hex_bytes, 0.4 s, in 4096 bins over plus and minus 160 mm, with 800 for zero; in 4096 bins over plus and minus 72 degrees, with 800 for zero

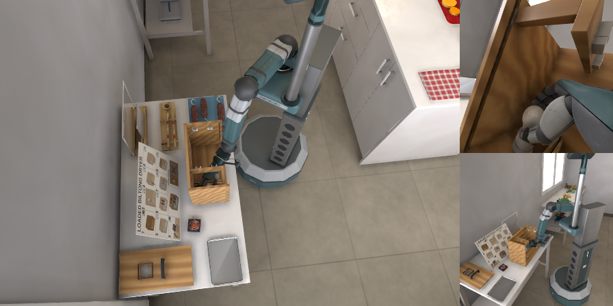R -86 1569 487, -12 78 -62, -73 -49 -48, 48, tips 15 13 124, 22 76 126, 4 76 126. Base. Camera 2426, 1 92 40, 100 -1 0

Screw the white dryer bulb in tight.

81B7F28047EF5413E88838078318007F47FC8018027F37FF800800800
